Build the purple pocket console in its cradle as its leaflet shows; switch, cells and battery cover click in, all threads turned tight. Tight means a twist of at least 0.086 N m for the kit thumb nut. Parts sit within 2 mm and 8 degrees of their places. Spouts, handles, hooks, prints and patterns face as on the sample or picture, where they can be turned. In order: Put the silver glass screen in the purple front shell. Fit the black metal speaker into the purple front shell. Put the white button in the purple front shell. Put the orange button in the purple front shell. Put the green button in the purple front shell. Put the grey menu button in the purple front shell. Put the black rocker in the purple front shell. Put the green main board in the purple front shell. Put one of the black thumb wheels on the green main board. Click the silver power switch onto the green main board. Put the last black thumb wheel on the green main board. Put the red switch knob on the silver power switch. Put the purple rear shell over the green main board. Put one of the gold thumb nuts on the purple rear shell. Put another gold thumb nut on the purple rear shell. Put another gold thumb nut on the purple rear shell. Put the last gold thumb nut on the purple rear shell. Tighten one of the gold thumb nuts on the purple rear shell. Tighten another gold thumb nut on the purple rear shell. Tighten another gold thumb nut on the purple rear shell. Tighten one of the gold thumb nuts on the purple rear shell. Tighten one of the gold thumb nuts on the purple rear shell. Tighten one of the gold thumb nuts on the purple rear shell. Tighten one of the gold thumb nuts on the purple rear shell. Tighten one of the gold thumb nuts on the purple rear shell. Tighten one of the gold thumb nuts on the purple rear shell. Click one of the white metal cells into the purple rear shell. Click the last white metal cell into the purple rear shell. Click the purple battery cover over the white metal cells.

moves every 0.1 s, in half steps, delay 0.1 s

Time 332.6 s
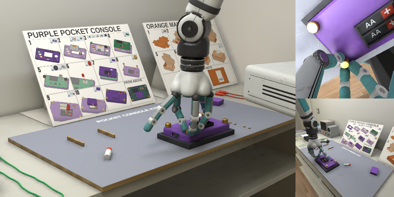C514 R528590534500600500563500423012t500486647i613464629m509510648r492512648l388464629e574438516

R502498499500602500500i495502504l504501504
R503498501500604500500i494502505m496498498r501498498l506502505
R503498501500604500500t500504498i495502504l506502505
R502498499500602500500i495501504l505502504
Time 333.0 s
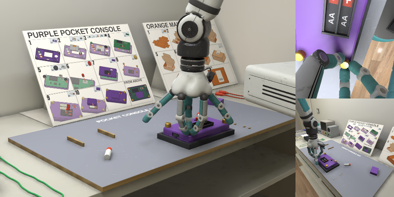C514 R528590534500600500492500400012t500487647i607465634m509511647r491512646l392465633e574438516

R502498499500602500500l505502504
R502498499500602500500
R502498499500602500500i498501501l503501502
R503498501500604500500
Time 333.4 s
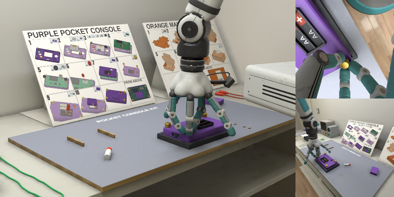C514 R528590534500600500425500434012t500487647i603466637m508511647r491512646l397467637e574438516

R503498501500604500500
R503498501498602501500
R503498501498602501500
R503498501500602500500m495498498r502497499
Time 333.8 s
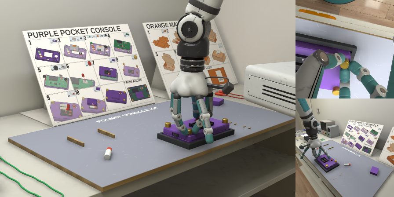C514 R528590534500600500400500495012t500487647i602467638m509511647r491512646l398467638e574438516

R502498499500602500500
R502498499500604500500
R503498501500604500500
R503498501500602500500
